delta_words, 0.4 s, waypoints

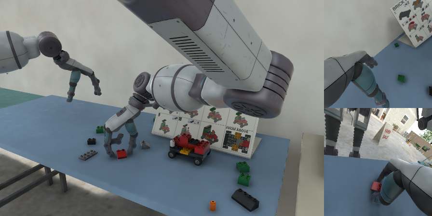R -153 424 796, 0 100 1, -94 0 -33, 27, tips 21 25 153, 22 91 155, 9 54 93. L -344 283 1049, -1 100 0, -64 -1 -77, 119, tips 21 14 152, 30 -130 154, 6 -130 154. Base. Camera 447, 0 31 95, 100 1 0

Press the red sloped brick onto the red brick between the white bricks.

R right 0 close 18t500513500i501486500m500500500 L right 0t500500500 B500500500
